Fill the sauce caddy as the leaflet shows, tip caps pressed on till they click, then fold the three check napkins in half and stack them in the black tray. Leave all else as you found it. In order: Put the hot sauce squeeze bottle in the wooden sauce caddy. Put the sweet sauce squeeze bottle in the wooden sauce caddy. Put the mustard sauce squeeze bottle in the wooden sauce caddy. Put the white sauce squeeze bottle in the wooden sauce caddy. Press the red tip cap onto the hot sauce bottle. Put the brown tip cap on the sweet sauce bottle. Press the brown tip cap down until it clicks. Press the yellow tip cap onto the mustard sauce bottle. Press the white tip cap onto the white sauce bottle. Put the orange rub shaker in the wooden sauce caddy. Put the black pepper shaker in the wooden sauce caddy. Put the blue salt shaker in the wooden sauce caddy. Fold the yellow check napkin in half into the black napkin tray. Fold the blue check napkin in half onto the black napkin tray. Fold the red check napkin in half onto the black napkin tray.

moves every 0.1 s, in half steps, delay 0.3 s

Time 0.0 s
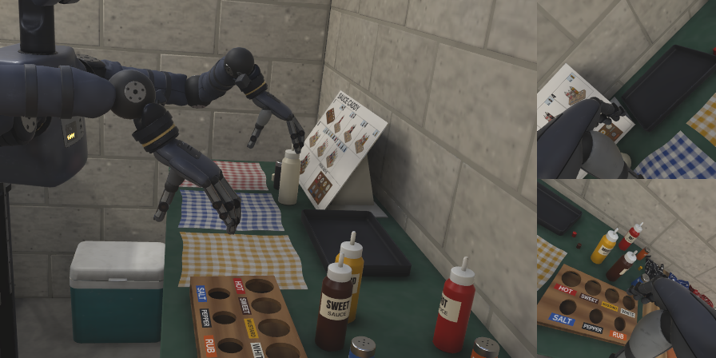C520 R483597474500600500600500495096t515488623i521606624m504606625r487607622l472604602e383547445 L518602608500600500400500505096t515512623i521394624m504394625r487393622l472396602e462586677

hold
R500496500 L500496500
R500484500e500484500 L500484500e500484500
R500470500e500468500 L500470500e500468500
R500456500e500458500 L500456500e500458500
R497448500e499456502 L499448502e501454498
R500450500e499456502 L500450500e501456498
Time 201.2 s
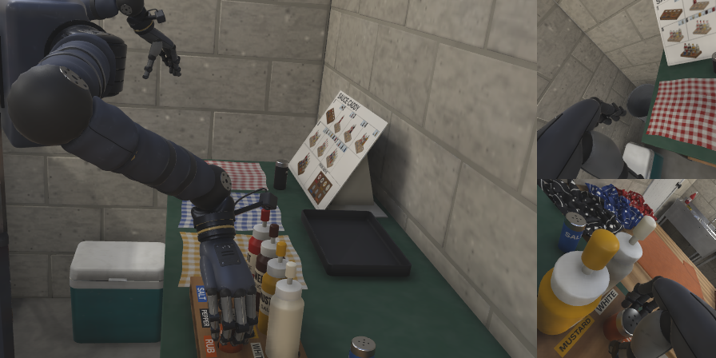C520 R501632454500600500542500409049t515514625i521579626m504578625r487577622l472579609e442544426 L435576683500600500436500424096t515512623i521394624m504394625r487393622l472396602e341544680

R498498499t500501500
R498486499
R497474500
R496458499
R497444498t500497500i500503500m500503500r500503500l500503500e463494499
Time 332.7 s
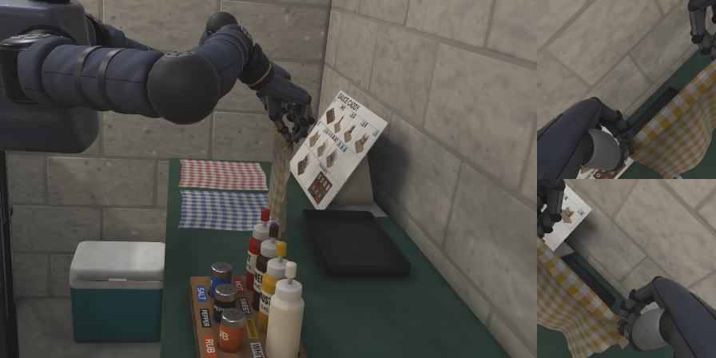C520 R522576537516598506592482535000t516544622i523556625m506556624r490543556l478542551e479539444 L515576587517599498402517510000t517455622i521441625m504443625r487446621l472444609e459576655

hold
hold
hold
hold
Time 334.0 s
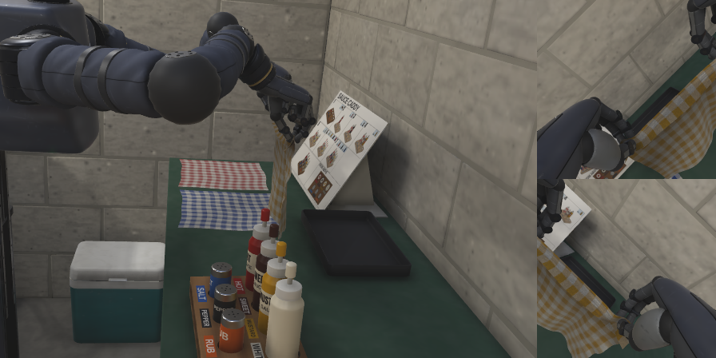C520 R522576537516598506592482534000t516544622i523556625m506556624r490543556l478542551e479539445 L516577587517599498402517510000t517455622i521441625m504443625r487446621l472444609e459576655

R524514511 L525514517
R527516514 L526516518
R527518514500500503500 L528518519502500501500
R527518514 L528516519500498503500
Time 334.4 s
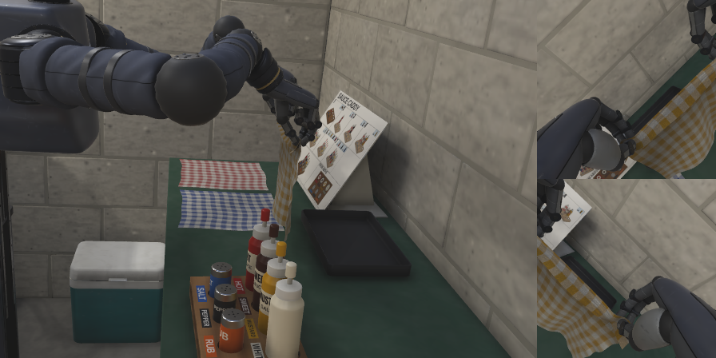C520 R526578539515599506593484534000t516544622i523556625m506556624r490543556l478542551e482540448 L519579589516599498402516509000t517455622i521441625m504443625r487446621l472444609e458576656

R527516514499502502500 L528516519500498503500
R527516514 L526516518
R527518514499500502500 L526518518502498501500
R529518512499500502500 L526518518
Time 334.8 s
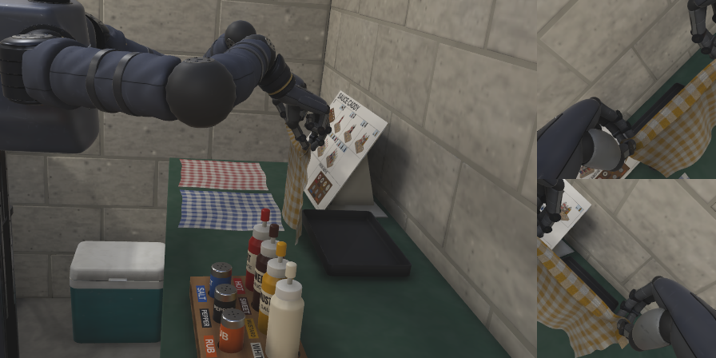C520 R532582543514599506593485534000t516544622i523556625m506556624r490543556l478542551e484541452 L525582593514599498401515509000t517455622i521441625m504443625r487446621l472444609e457577656

R530516511499502502500e509500517 L529516515500500503500
R529518508499502502500 L530516514
R531518506499500502500 L530516514
R529518505499500502500 L530518511502498501500
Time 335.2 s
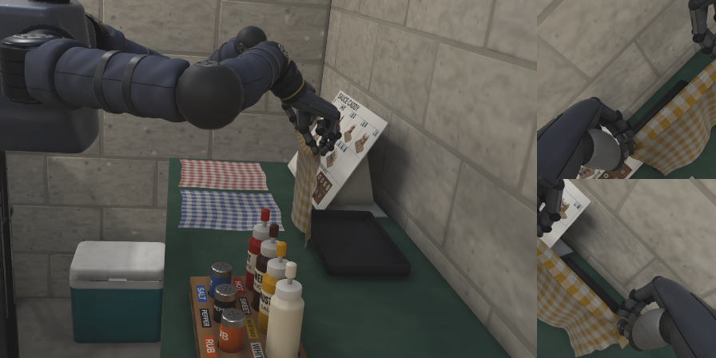C520 R538585546512599505593487534000t516544622i523556625m506556624r490543556l478542551e487543457 L531585596513599498401513508000t517455622i521441625m504443625r487446621l472444609e457578656

R530518504499500502500 L529520508
R532520502499500502500 L531518506500500503500
R530522501498500503500 L531520506500500503500
R530520501 L531520506
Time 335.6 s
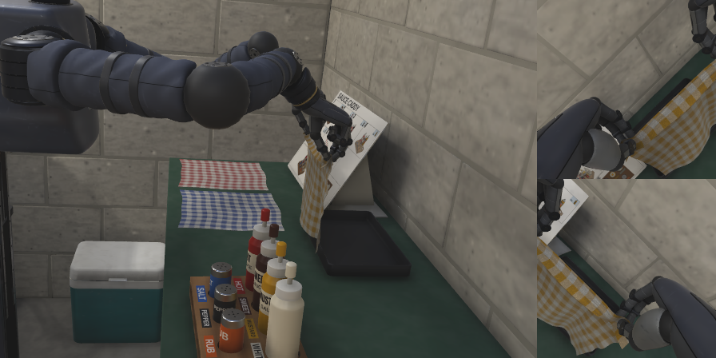C520 R544588548511599504594488534000t516544622i523556625m506556624r490543556l478542551e489544461 L537588598511599498401511508000t517455622i521441625m504443625r487446621l472444609e458578655

R530520501 L528520507502500501500
R530520501499500502500 L528520507
R530522501 L529522505502500501500
R530522501 L529522505
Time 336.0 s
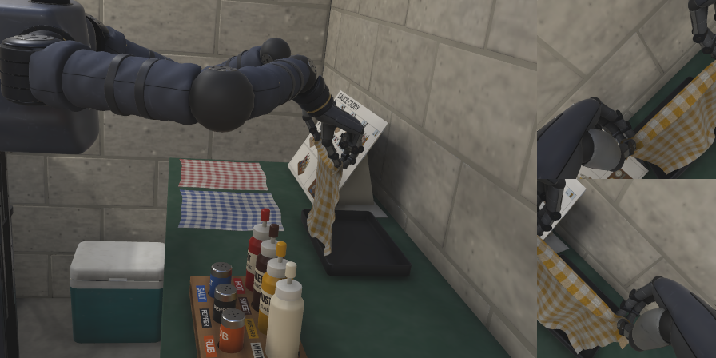C520 R550592549509600503594491534000t516544622i523556625m506556624r490543556l478542551e491546464 L544592599510600498401510508000t517455622i521441625m504443625r487446621l472444609e460578652

R530522501500502500500e506502518 L529522505
R528522499e505504517 L528522507502498501500e507494491
R528522499500500500500 L528522507
R528524499499500502500 L526522505500500500500
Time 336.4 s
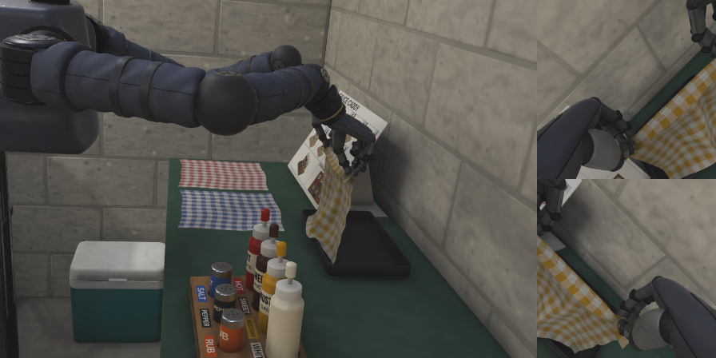C520 R556596550508600503594492534000t516544622i523556625m506556624r490543556l478542551e492548468 L550596600508600499401509509000t517455622i521441625m504443625r487446621l472444609e462579649

R527522501 L526522505500500500500
R526520500 L525520507
R523518500 L522518505
R518516499 L518516504
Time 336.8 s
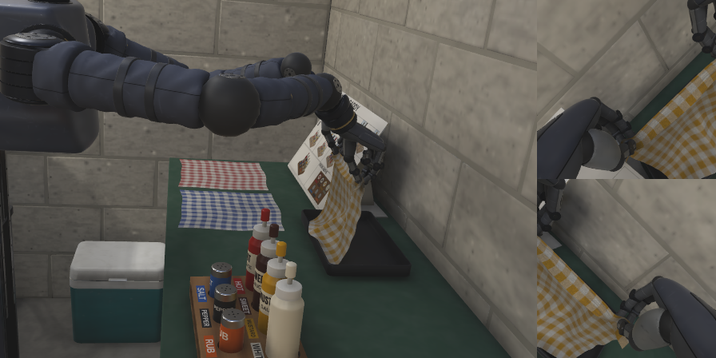C520 R562600551507600503594492534000t516544622i523556625m506556624r490543556l478542551e493549472 L556600601508600499401508508000t517455622i521441625m504443625r487446621l472444609e464578647

R514512498 L515512504502500501500
R511510499 L510510503
R507506498 L505508504
hold
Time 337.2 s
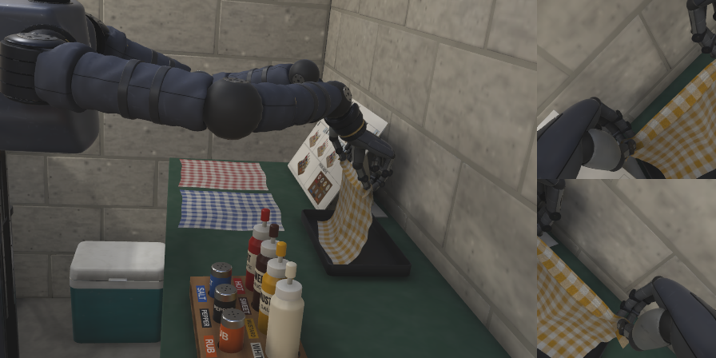C520 R567604552507600503594493533000t516544622i523556625m506556624r490543556l478542551e494551476 L561604601508600499401508508000t517455622i521441625m504443625r487446621l472444609e466578644

hold
hold
hold
hold
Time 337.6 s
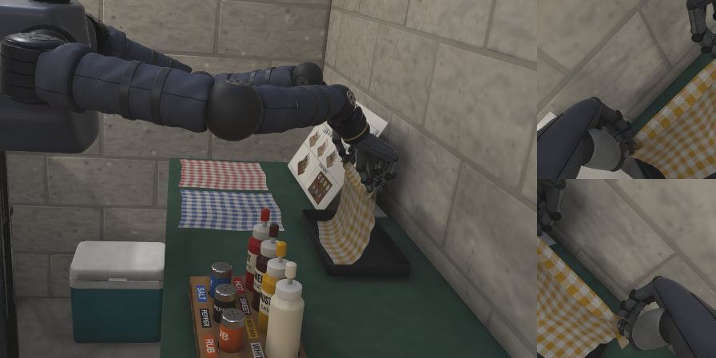C520 R569605552507600503594493533000t516544622i523556625m506556624r490543556l478542551e494552477 L562605601507600499401507509000t517455622i521441625m504443625r487446621l472444609e467578643

hold
hold
hold
hold
